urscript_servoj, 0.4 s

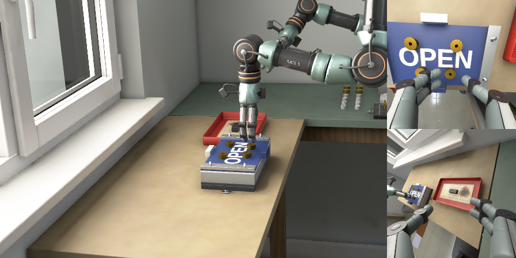R joints -20 8 129 44 -74 84, 403 -119 201, 45 61 -65, 34 -79 -50, 69, tips 0 -44 145, 12 43 147, -12 42 146. L joints -5 19 109 20 -102 96, 387 315 100, 1 0 -100, -1 -100 0, 38, tips 0 28 146, 12 -27 147, -12 -27 147. Torso joints 866. Base. Camera 63 1965 664, 27 -91 -31, -96 -27 -5
servoj([-0.3542, 0.1338, 2.2437, 0.7594, -1.2924, 1.4626]) # right
rq_move(115) # right
set_thumb([0.000, -0.044, 0.145]) # right
set_index([0.012, 0.043, 0.147]) # right
set_middle([-0.012, 0.042, 0.146]) # right
servoj([-0.0959, 0.3395, 1.9100, 0.3491, -1.7864, 1.6802]) # left
rq_move(178) # left
set_thumb([0.000, 0.028, 0.146]) # left
set_index([0.012, -0.027, 0.147]) # left
set_middle([-0.012, -0.027, 0.147]) # left
set_torso([0.866])
set_base([0.000, 0.000, 0.0000])

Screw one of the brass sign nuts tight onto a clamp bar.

servoj([-0.3550, 0.1418, 2.2432, 0.7651, -1.2874, 1.4658]) # right
set_middle([-0.012, 0.043, 0.146]) # right
servoj([-0.0956, 0.3356, 1.9125, 0.3452, -1.7893, 1.6798]) # left
set_base([0.000, -0.005, 0.0000])
